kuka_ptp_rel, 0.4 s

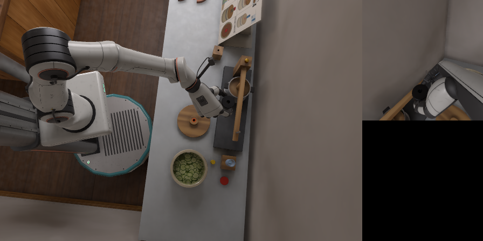R joints -3 20 118 101 -41 8, 718 -93 249, 65 6 -76, 9 -100 0, 32, tips 21 30 176, 22 101 178, 9 64 89, -14 61 80, -31 59 72. Torso joints 586. Base. Camera 465 -282 1209, 4 16 -99, 98 -20 1

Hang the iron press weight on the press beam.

PTP_REL {A1 9.12, A2 -1.24, A3 -4.93, A4 2.01, A5 7.12, A6 -13.59}
GRIP(16.6)
